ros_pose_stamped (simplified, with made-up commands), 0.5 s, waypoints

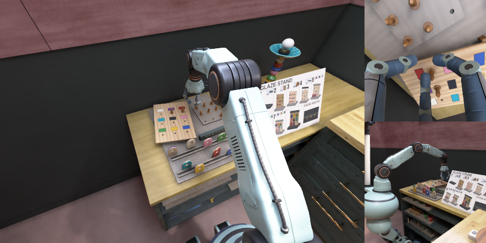R 631 -133 112, 1 -3 -100, -47 88 -3, 28, tips 0 -22 146, 19 11 147, -19 11 147. Base. Camera 45 180 697, 61 -25 -75, -38 -92 0
pose: {position: {x: 0.6309, y: -0.1334, z: 0.1122}, orientation: {x: -0.244, y: 0.970, z: -0.016, w: 0.002}}
gripper: {position: 0.0283}
thumb: {thumb_x: 0.0000, thumb_y: -0.0225, thumb_z: 0.1465}
index: {index_x: 0.0191, index_y: 0.0106, index_z: 0.1468}
middle: {middle_x: -0.0190, middle_y: 0.0112, middle_z: 0.1469}
base: {forward: 0.0000, left: 0.0000, turn_left: 0.000}

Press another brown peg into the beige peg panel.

pose: {position: {x: 0.5483, y: -0.2672, z: 0.0850}, orientation: {x: -0.150, y: 0.987, z: -0.051, w: 0.008}}
thumb: {thumb_x: 0.0000, thumb_y: -0.0223, thumb_z: 0.1464}
index: {index_x: 0.0198, index_y: 0.0110, index_z: 0.1460}
middle: {middle_x: -0.0189, middle_y: 0.0112, middle_z: 0.1469}
base: {forward: 0.0000, left: -0.0001, turn_left: 0.000}
